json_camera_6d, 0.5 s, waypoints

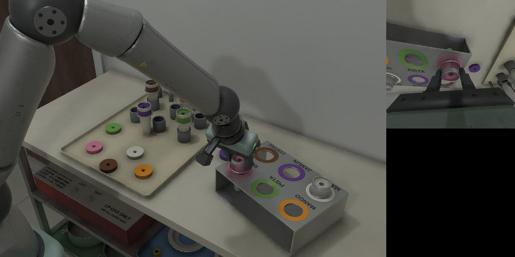R 112 75 978, 27 54 80, -81 -32 49, 41. Base. Camera 735, -2 -82 -57
{"arm": {"position": [0.112, 0.075, 0.978], "rotation": [-0.521, 0.777, -0.353, -0.811, -0.322, 0.489], "gripper": 0.041}, "base": [0.000, 0.000, 0.000]}

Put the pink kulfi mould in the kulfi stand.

{"arm": {"position": [0.112, 0.081, 0.980], "rotation": [-0.521, 0.777, -0.353, -0.811, -0.322, 0.489], "gripper": 0.062}, "base": [0.000, 0.000, 0.000]}
